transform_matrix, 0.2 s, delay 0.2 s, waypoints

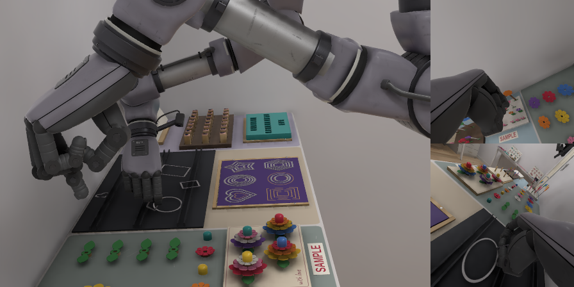R 330 -303 16, 0 -1 -100, 5 100 -1, 0, tips 15 39 107, 21 50 109, 5 43 70, -11 40 62, -27 38 56. L 394 281 283, 0 0 -100, -100 0 0, 0, tips 21 -44 80, 20 -47 125, 5 -44 74, -11 -40 66, -27 -37 59. Base. Camera 315 870 500, -9 -95 -30, -99 12 -7
right matrix: -0.999 0.046 0.004 0.330 0.046 0.999 -0.007 -0.303 -0.005 -0.007 -1.000 0.016; gripper: 0.000; thumb: 0.015 0.039 0.107; index: 0.021 0.050 0.109; middle: 0.005 0.043 0.070; ring: -0.011 0.040 0.062; little: -0.027 0.038 0.056
left matrix: 0.001 -1.000 0.000 0.394 -1.000 -0.001 -0.001 0.281 0.001 0.000 -1.000 0.283; gripper: 0.000; thumb: 0.021 -0.044 0.080; index: 0.020 -0.047 0.125; middle: 0.005 -0.044 0.074; ring: -0.011 -0.040 0.066; little: -0.027 -0.037 0.059
base: 0.000 0.000 0.000

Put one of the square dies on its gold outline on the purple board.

right matrix: -0.996 0.084 0.003 0.331 0.084 0.996 -0.008 -0.303 -0.004 -0.007 -1.000 0.024; thumb: 0.016 0.042 0.106; index: 0.021 0.047 0.107; middle: 0.005 0.043 0.066; ring: -0.011 0.040 0.058; little: -0.027 0.038 0.053
left index: 0.021 -0.047 0.125
base: 0.000 0.000 -0.001
